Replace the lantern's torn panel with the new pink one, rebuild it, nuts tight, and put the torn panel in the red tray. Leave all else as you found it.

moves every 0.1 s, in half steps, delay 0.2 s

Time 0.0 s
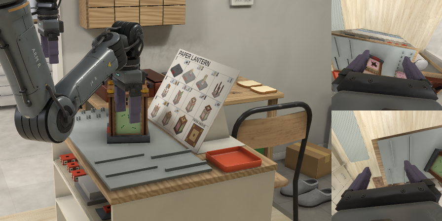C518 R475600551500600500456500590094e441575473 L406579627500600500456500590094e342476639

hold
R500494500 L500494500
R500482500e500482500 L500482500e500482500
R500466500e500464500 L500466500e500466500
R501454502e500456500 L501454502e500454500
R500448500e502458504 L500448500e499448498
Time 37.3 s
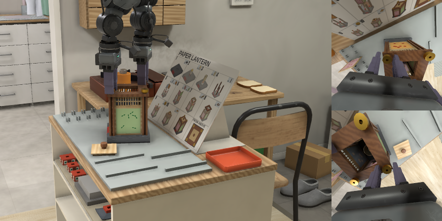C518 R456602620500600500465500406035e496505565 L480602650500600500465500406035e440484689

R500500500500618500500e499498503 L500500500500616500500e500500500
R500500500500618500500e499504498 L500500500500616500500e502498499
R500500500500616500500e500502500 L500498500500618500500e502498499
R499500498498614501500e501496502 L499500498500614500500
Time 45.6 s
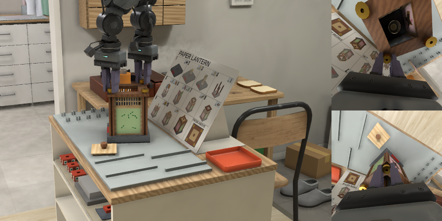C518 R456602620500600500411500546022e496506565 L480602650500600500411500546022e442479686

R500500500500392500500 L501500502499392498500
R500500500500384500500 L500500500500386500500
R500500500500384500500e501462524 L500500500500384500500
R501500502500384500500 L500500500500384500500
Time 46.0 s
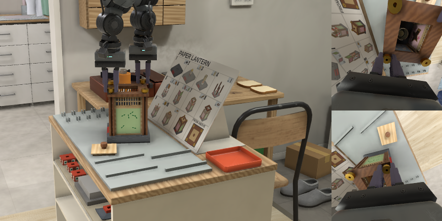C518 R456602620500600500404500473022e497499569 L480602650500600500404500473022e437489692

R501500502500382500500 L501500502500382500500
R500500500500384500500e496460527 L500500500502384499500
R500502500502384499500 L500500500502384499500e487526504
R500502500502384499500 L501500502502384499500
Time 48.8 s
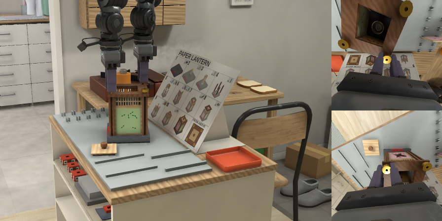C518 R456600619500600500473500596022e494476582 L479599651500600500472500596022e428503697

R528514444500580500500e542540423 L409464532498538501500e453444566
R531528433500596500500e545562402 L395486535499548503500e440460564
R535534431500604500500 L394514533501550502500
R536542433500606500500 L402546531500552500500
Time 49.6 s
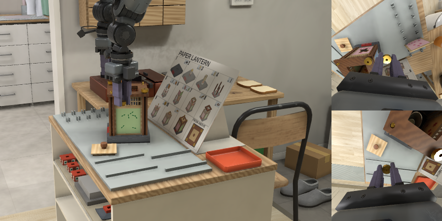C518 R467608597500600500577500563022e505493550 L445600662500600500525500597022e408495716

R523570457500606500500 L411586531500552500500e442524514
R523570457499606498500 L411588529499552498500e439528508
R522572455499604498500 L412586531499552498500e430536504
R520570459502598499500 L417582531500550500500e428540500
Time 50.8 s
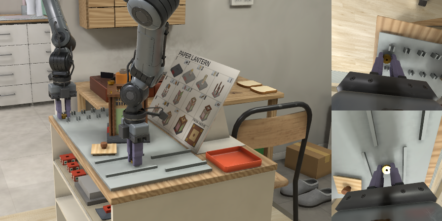C518 R478645575500600500550500413022e493522523 L402645677500600500589500545022e379514718

hold
hold
hold
hold
R500488500 L500488500
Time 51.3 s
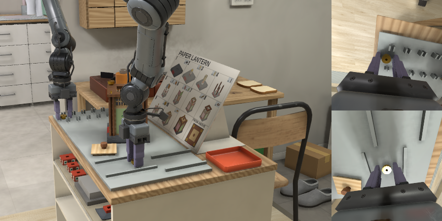C518 R478645575500600500550500413035e493523523 L403645677500600500589500545035e380514718

R501474502500504500500 L501474497500506500500
R502458508500514500500 L509460496500522500500e486480512
R501448515500528500500 L516448492500542500500e490478512
R504448525500546500500 L526446485500570500500
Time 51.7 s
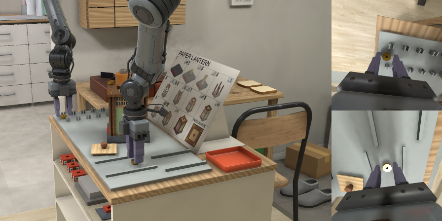C518 R478640576500600500545500411035e494520521 L403640676500600500593500538035e378511719

R505454531500558500500 L535452480500592500500e528480506
R504456534500564500500 L539454476501602502500e532486502
R502456535500566500500 L538454477501602502500e540482500
R502456535500568500500 L538454478500604500500e551474499
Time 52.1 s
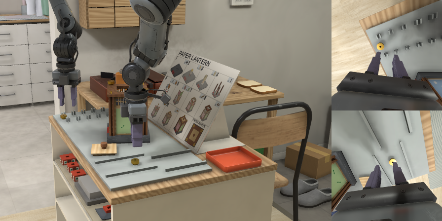C518 R479630581500600500512500401035e495519520 L409630673500600500599500485035e380507721

R505456536498568501500 L540456478500606500500e541482497
R505456536498568501500 L538456477501604502500e538486496
R503456537500568500500 L538454477501604502500e548478494
R503456537500568500500e505496524 L539454476500604500500e556468492
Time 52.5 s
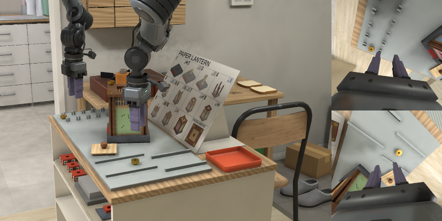C518 R480620589500600500462500408035e494520523 L418620668500600500558500418035e389503721

R505456536500568500500e518478536 L539456476498604501500e560464490
R505456536500568500500e526462543 L538456478501604502500e555468488
R505454536500568500500e528452546 L540454478500604500500e539478489
R502456535498568501500e527446549 L538454477500604500500e538476487
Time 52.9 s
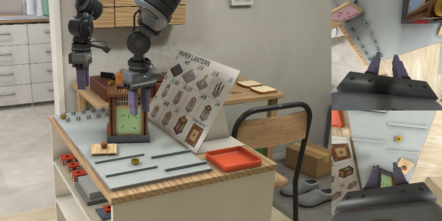C518 R481609598500600500417501444035e498516531 L427609662500600500472500404035e404495718

R503456537498568501500e525444550 L538456477500604500500
R505458538500568500500e521442550 L543460474500606500500
R504464538500568500500e515446548 L545468473501604502500
R505476545500568500500e504470547 L548480471501604502500
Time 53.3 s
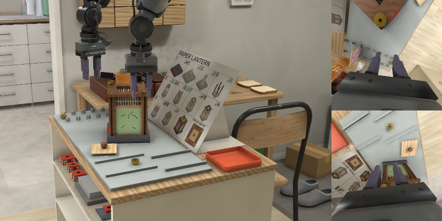C518 R481601605500600500401500486035e502507539 L435600658500600500417500444035e410491716

R505488551501568502500e497480551 L550492470500604500500
R504496552501566502500e493490548 L549498469498600501500
R507498550500560500500 L547498470498592501500
R503500537500544500500 L538500478500570500500
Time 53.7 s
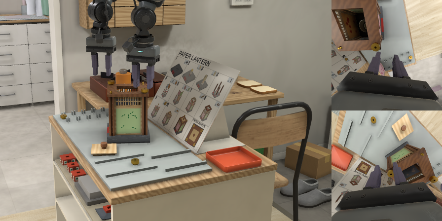C518 R482596615500600500407500537035e503499550 L445596651500600500402500521035e423484709

R501500524500528500500 L524500486500546500500
R502500513500514500500 L512500492500522500500
hold
hold
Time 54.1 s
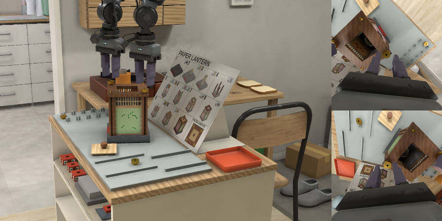C518 R483596623500600500422500562035e501500557 L453596647500600500422500563035e431481701

R499500498500500500500
hold
R500500500
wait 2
R500508500 L500508500
R500518500 L498516501
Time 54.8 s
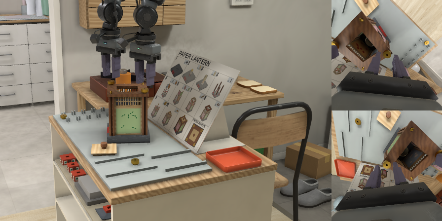C518 R483596623500600500422500563035e501501557 L453596647500600500422500563035e431481701

R497526499 L498524501
R498528501 L501528502
R500522500 L500524500
R502512499 L500514500
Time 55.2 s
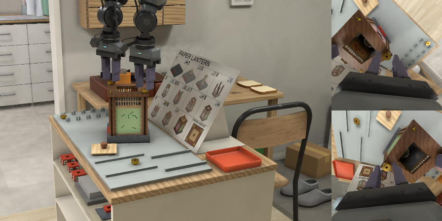C518 R483601623500600500422500563035e500503558 L453601647500600500422500563035e432484700

R500506500
hold
hold
R500498500500500500465 L500500500500500500465
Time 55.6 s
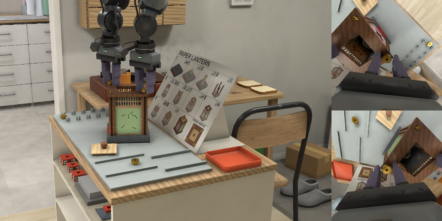C518 R483603623500600500422500563035e499504558 L453603647500600500422500563035e432486700

hold
hold
hold
hold
hold
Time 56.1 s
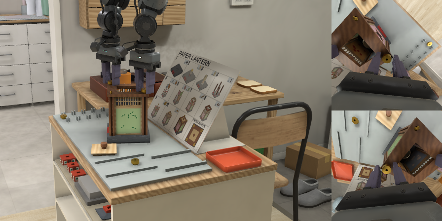C518 R483603623500600500422500563035e499504558 L453603647500600500422500563031e432486700

hold
hold
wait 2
R501500502500470500500 L500500500500470500500
R501500502500436500500e505478511 L500500500500436500500
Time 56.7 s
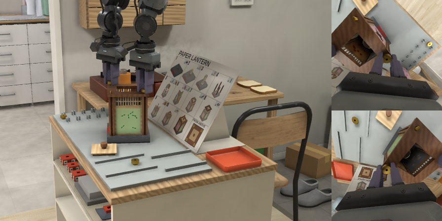C518 R483603623500600500422500563024e499504558 L453603647500600500422500563024e432486700

R500500500500408500500 L500500500500410500500
R500500500500392500500 L500500500500392500500
R500500500502386499500e505464518 L500500500500384500500
R500500500502384499500 L500500500500382500500
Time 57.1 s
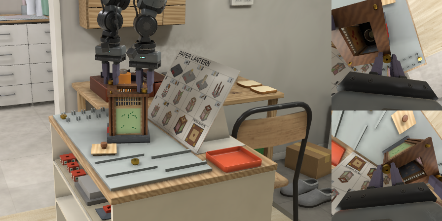C518 R483603623500600500400500504024e500499561 L453603647500600500400500504024e428491702

R500500500500382500500 L500500500500384500500
R500500500500382500500e499464525 L500500500499384498500
R500500500500384500500 L500502500499384498500
R500500500500384500500 L502502499500384500500e486524503
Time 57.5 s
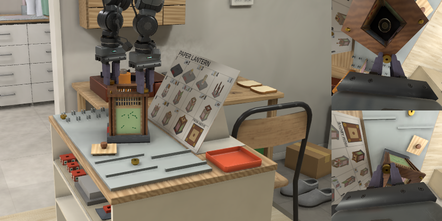C518 R483603623500600500426500433024e501493564 L453603647500600500426500433024e425496704

R500502500502384499500 L500502500502382499500
R500502500502384499500e496478515 L500500500502382499500
R500502500500384500500e498494505 L501502502500384500500
R500502500500384500500e500504500 L501502502500384500500
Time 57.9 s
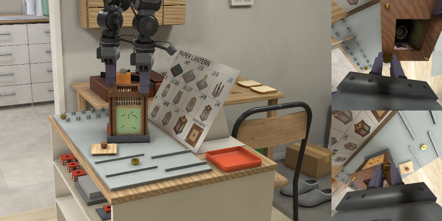C518 R483603623500600500505500400024e500485569 L453603647500600500506500400024e421502705

R500502500500382500500e500500500 L500502500502384499500
R500502500502382499500e500498500 L500502500502382499500e499504498
R500502500502384499500e500502500 L500502500500382500500
R500502500500384500500e501506497 L501502502500384500500e500498500
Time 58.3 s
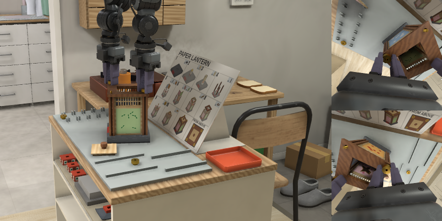C518 R483603623500600500587500451024e500484570 L453603647500600500587500451024e417507705

R500502500500384500500e500502500 L500502500500384500500e503496501
R500502500500384500500e501500502 L500502500500384500500e500502500
R500502500500382500500e500500500 L500502500500384500500e500500500
R500502500500382500500e501506497 L500502500500382500500
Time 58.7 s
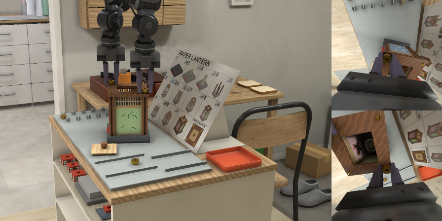C518 R483603623500600500597500526024e500484570 L453603647500600500597500526024e417507705

R500502500500384500500e499496503 L500502500500382500500e500498500
R500502500500388500500 L498502501502386499500
R500502500500402500500 L500502500502404499500e493512499
R500502500500424500511 L498502501500424500511
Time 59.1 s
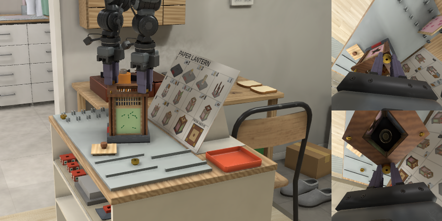C518 R483603623500600500532500595024e499482572 L453603647500600500531500595024e417508705

R500502500502456499500 L498502501500456500500
hold
hold
R501500502500506500500 L502500499500506500500e507490501
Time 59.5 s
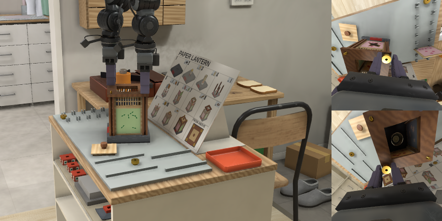C518 R483603623500600500495500600034e498478574 L453603647500600500495500600035e416510705

R500500500500532500500 L502500499500530500500e521470501
R498500501500562500500e508526480 L502498499500562500500
R500500500500588500500e513548464 L500498500500590500500e516470501
R502500499500608500500 L498500501500608500500
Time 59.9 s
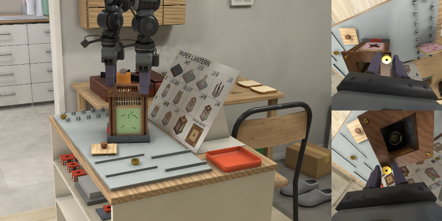C518 R483603623500600500512500599035e499480573 L453603647500600500512500599035e418507705

R502500499500616500500 L500500500500614500500
R500500500500616500500 L500500500500616500500
R500500500500616500500 L500500500500616500500
R500500500500616500500 L500500500500616500500
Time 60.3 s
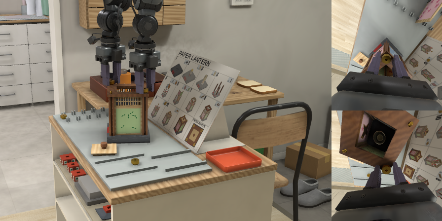C518 R483603623500600500580500560035e501489566 L453603647500600500580500560035e421501705

R500500500500616500500 L500500500500618500500
R500500500500616500500e496524488 L499500498500616500500e521470494
R500500500500616500500 L500498500500616500500
R500500500500616500500 L501498502500618500500
